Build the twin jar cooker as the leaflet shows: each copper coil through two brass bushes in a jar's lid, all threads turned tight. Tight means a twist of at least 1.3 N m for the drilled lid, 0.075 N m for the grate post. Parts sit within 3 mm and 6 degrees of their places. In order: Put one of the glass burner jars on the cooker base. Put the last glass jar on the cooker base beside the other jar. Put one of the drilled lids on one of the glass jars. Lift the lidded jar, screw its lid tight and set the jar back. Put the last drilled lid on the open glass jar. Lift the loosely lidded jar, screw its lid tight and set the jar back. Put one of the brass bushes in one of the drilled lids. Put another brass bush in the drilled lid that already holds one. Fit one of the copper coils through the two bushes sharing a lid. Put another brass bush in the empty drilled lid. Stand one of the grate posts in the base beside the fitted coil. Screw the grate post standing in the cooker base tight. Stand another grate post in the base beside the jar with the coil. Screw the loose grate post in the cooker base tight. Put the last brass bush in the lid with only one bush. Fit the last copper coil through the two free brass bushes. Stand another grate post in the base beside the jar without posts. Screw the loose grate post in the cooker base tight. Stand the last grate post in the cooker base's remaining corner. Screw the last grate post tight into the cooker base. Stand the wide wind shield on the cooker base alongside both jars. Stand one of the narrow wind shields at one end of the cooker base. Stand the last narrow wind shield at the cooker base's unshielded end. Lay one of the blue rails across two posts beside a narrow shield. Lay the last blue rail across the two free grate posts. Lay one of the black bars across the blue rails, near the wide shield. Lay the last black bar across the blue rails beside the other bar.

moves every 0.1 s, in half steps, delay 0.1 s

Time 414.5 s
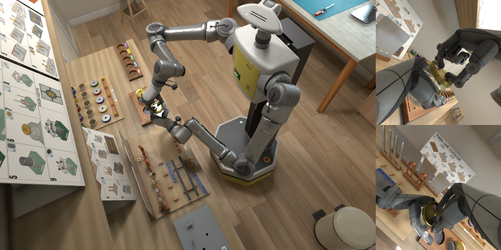C558 R435749432502600509418507443007t516531622i520559619m507548568r489546560e438714528 L435759443487503599599502513020t514479634i524436630m504449628r488443627e545785362

R513514488502524504500
R513514490499528504500
R512514489499528504500
R512516489499524504500
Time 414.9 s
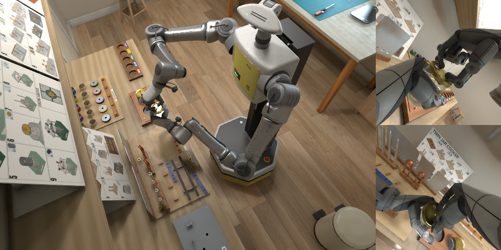C558 R435749432501599510413506450006t517531621i520559619m507548568r489546560e438714525 L435759442487502599599502513020t514479634i524436630m504449628r488442627e544784361

hold
hold
hold
R511510499496502502500t501509499i500501503
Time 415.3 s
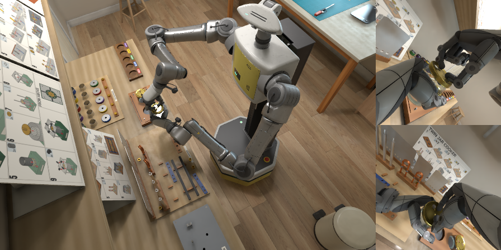C558 R435749431501600510412505453006t517532621i520559619m507548568r489546560e438714525 L435759442488503599599503512020t514480634i524437630m504449628r488442627e544783360

R509508508490488499500t499503503i498508507m500500502r500500503
R507504516488480498500t496485510i497522513m500498507r501497506
R506500518489478498500t496479510i497533514m500499508r501497508
R505490512491484498500t495476509i497534512r500498507
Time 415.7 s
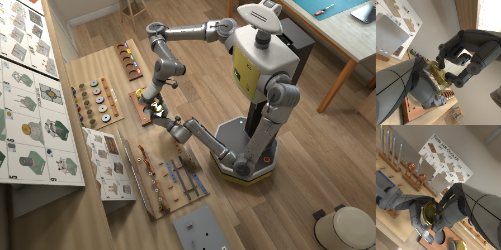C558 R435748433501600504418504442004t517534625i519561623m507547571r489545563e439715532 L435759444487504599599501512020t514479634i524436630m504449628r488442627e544785362

R505482507497492497500t495471503i498533506m500500506r500500505
R504474501t496473500i498532502e499480502
R504474498t496475497i499520499e500478497 Le491494498
R503478500t499491499i500497500
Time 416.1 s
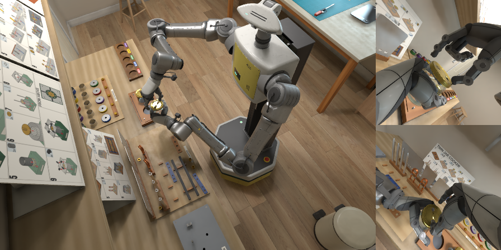C558 R435743435502600501424502435052t511506632i516603634m507547580r490543571e439711537 L434758445486507599599500514020t514479634i525436630m504449628r488442627e543787365

Rt500504501i500490501
Rt501508502
Ri500496500
hold
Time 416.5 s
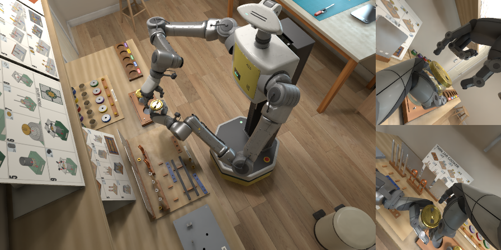C558 R435741435502600501424502436049t511506633i516595635m507547580r490543571e439710537 L434758445486508599599500514020t514479634i525436630m504449628r488442627e543786365

Rt500499501i501502501m499500505
Rt499493502i504508502m499502522
Rt498487501i506514501m498524544
Rt498486499i506513499m500558546
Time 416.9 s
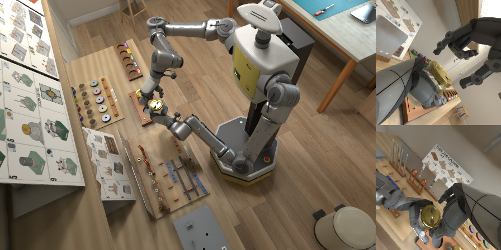C558 R435741435502600501424502436055t511503635i519601636m506547597r490543571e439710537 L434758445486509599599500514020t514479634i525436630m504449628r488442627e543786365

Rt499490498i506509498m501559528
hold
Rm501515500
Rt500499500
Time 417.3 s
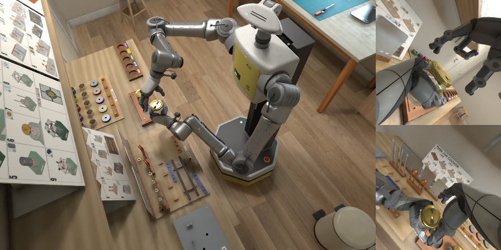C558 R435741435502600501424502436103t509491633i526612635m506607636r490543571e439710537 L434758445486509599599500514020t514479634i525436630m504449628r488442627e543786365

hold
R503498500500498500500t501505501i500495501m500498500
R503500500500492500500t501509501i500492501m500494500
R504502501500486500500t502511501i500490501m500491500
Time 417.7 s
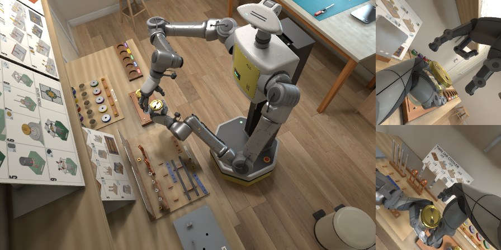C558 R435741435502600501424502435101t509493633i526609635m507611635r490543571e439710537 L434758445486509599599500514020t514479634i525436630m504449628r488442627e543786365

R506502500500482500500t502510500i500490500m500490500
R506502500500480500500t501504500i500496500m500495500
R504502498500480500500t501503500i500497500m500495500
R503502500498480499500t500503500i499500500m500499500
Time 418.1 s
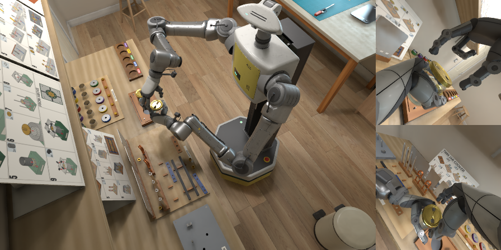C558 R436742435502600502435503424080t511504634i526599636m507600635r490543571e440711540 L434758445486509599599500514020t514479634i525436630m504449628r488442627e543786365

R504506501498486499500t500511500i499496500m500496500r500500499
R504512501500492500500t500501500i500499500r500500501
R504514498t500504500i500497500m500496500r499500500
R504514498500498500500t499495500i501500500m500499500r500500501
